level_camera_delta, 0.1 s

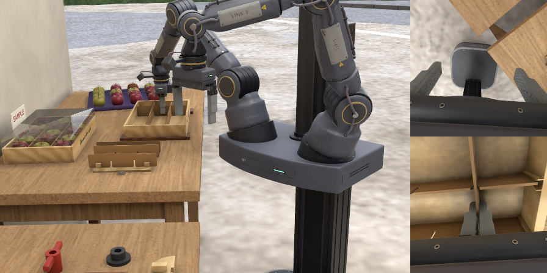R -190 549 2059, 0 100 0, 1 0 100, 2. L -34 345 1247, 0 100 0, -71 0 71, 110. Base. Camera 578, -1 31 95, 100 3 0

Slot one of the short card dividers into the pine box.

R500500499500500500521 L500500500500500500500 B500500500
